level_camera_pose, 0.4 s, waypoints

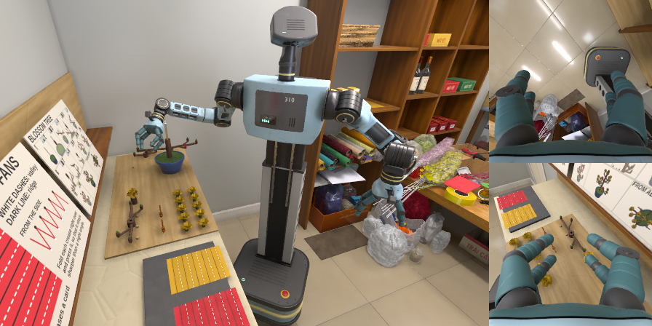R -422 462 1022, -13 56 -82, -99 0 16, 47, tips 19 -31 131, 19 31 131, -19 31 131, -19 -31 131. L 456 536 662, 0 100 0, -93 0 36, 112, tips 19 66 131, 19 -66 131, -19 -66 131, -19 66 131. Base. Camera 751, 1 47 88, 100 -2 0
R394616506487556418401500516047t500500500i500500500m500500500r500500500 L614634415500600500407500536112t500500500i500500500m500500500r500500500 B500500500

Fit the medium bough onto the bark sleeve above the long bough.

R387641480510562423401500487047i500499500r500499500
